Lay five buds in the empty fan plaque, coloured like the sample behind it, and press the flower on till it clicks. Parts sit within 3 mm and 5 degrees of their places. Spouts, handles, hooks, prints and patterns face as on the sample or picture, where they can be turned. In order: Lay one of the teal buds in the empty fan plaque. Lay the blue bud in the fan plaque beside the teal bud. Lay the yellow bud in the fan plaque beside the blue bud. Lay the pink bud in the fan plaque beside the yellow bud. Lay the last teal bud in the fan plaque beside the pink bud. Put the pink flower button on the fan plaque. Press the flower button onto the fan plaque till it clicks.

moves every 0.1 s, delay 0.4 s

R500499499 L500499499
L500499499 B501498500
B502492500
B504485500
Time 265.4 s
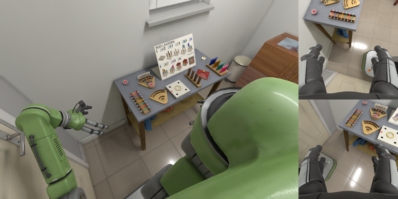C552 R566646345436570532545500589126t518426647i518574647m482574647r482426647e545611278 L436641333540581543570504428126t518574647i518426647m482426647r482574647e440631247

B506477500
B508469500
B510462501
B512456501
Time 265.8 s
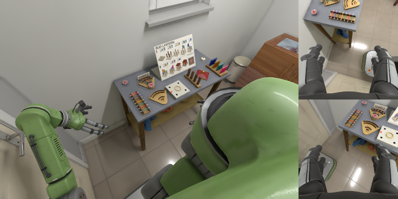C552 R567646345436570532545500589126t518426647i518574647m482574647r482426647e547611280 L437641333540581544570504428126t518574647i518426647m482426647r482574647e442631248

B513451501
B514446500
B515443500
R501500499 B516440501
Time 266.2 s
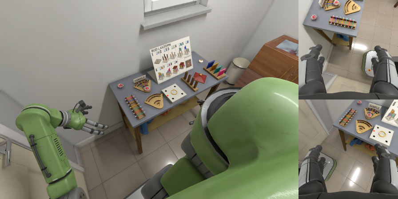C552 R566646345436570532545500589126t518426647i518574647m482574647r482426647e546611279 L437641333540581543570504428126t518574647i518426647m482426647r482574647e441631248

B517438501
B517437501
B517437500
B516439501
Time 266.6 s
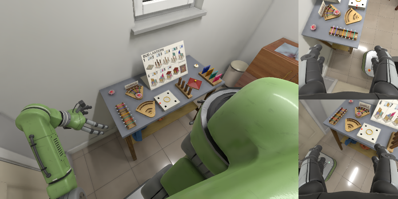C552 R566646345436570532545500589126t518426647i518574647m482574647r482426647e546611279 L436641333540581543570504428126t518574647i518426647m482426647r482574647e441631247

B516441501
B515444501
B514447500
B513452500
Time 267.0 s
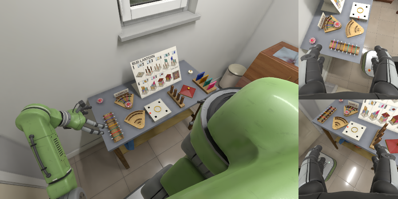C552 R566646344436570532545501589126t518426647i518574647m482574647r482426647e545611278 L436641333540581543570504428126t518574647i518426647m482426647r482574647e440631247

B511458501
B510464501
B508471500
B506478500
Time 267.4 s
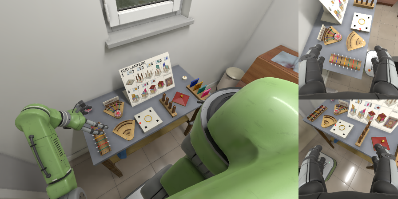C552 R566646344436570532545501589126t518426647i518574647m482574647r482426647e543611276 L436641332540581543570504428126t518574647i518426647m482426647r482574647e438631244

B503486500
B502493500
L499499497
hold
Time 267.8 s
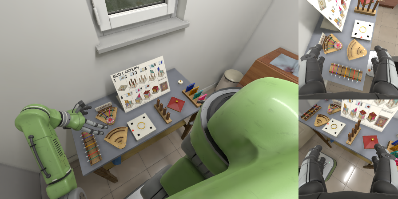C552 R565646344436570532545501589126t518426647i518574647m482574647r482426647e543611276 L436641332540581543570504428126t518574647i518426647m482426647r482574647e439631245

hold
hold
hold
L502501500501499498500t500495500i500505500m500505500r500495500
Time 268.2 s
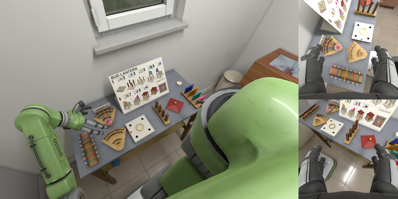C552 R566646344436570532545501589126t518426647i518574647m482574647r482426647e545611278 L436641332540581543570504429126t518574647i518426647m482426647r482574647e440631247

L503502499503498496500t500490500i500510500m500510500r500490500
L504504499505496493500t500488500i500512500m500512500r500488500
L505506499508494490500t500490500i500511500m500511500r500489500
L504507501510493488500t500493500i500511500m500511500r500489500
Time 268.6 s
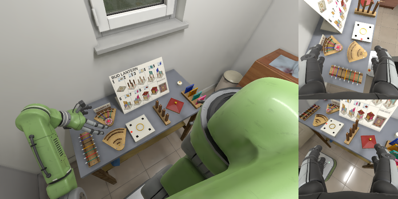C552 R566646344436570532545501589126t518426647i518574647m482574647r482426647e545611278 L437641333541580544570503429126t518573647i518427647m482427647r482573647e440631246

L501506503511491488500t500495500i500511500m500511500r500489500
L498505505512490489500t500495500i500511500m500511500r500489500
L495504507513489490500t500494500i500511500m500511500r500489500
L492502507513488491500t500493500i500511500m500511500r500489500
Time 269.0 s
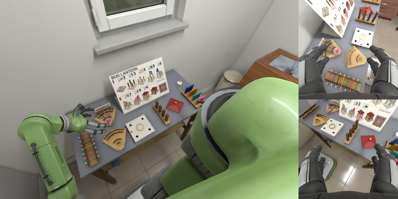C552 R566646345436570532545501589126t518426647i518574647m482574647r482426647e546611278 L439643334547569555576501435101t518559647i518442647m482442647r482558647e443636240

L490501506514487493500t500492500i500511500m500511500r500489500
L488499506514486494500t500491500i500512500m500512500r500488500
L487499506513486495500t500491500i500512500m500512500r500488500
L487497505514486497500t500491500i500512500m500512500r500488500
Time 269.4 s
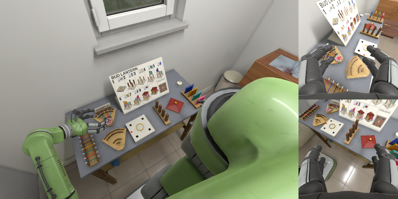C552 R566646345436570532545501589126t518426647i518574647m482574647r482426647e545611278 L437645338546551573585499448080t518552647i518455647m482455647r482545647e447640231

L488496504514485497500t500490500i500512500m500512500r500488500
L490494504514485498500t500488500i500513500m500513500r500487500
L492492503514485499500t500488500i500513500m500513500r500487500
L495490501514485499500t500487500i500513500m500513500r500488500
